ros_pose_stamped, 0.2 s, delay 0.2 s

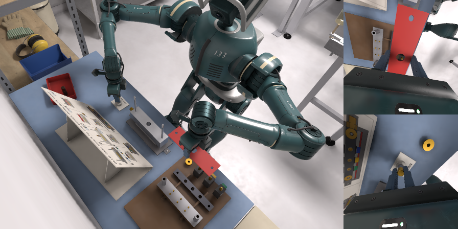R 431 -211 54, 1 0 -100, -71 -70 -1, 17. L 418 241 214, 0 1 -100, -100 -1 0, 55. Base. Camera 759 438 984, -41 -38 -83, -74 67 6
right_pose: {position: {x: 0.4307, y: -0.2111, z: 0.0540}, orientation: {x: -0.922, y: 0.387, z: -0.006, w: 0.003}}
right_gripper: {position: 0.0167}
left_pose: {position: {x: 0.4178, y: 0.2408, z: 0.2141}, orientation: {x: -0.709, y: 0.705, z: 0.003, w: 0.002}}
left_gripper: {position: 0.0549}
base: {forward: 0.0000, left: 0.0000, turn_left: 0.000}

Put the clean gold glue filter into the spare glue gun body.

right_pose: {position: {x: 0.4248, y: -0.2072, z: 0.0867}, orientation: {x: -0.922, y: 0.387, z: -0.007, w: 0.004}}
right_gripper: {position: 0.0117}
left_pose: {position: {x: 0.4178, y: 0.2408, z: 0.2143}, orientation: {x: -0.709, y: 0.705, z: 0.004, w: 0.001}}
left_gripper: {position: 0.0488}
